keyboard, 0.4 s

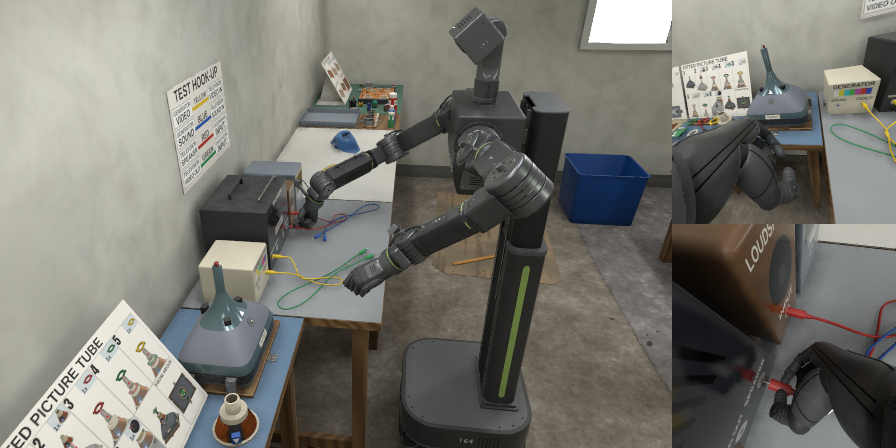R -159 875 1562, -60 65 -47, 10 64 76, 2, tips 14 28 90, 16 47 91, 5 38 53, -9 35 47, -18 34 43. L 47 748 1039, -17 88 43, 93 0 37, 8, tips 15 -25 91, 15 -54 92, 5 -36 62, -9 -34 55, -18 -32 50. Base. Camera 911, -1 48 88, 100 1 0

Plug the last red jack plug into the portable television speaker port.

R> a1 r2 x2
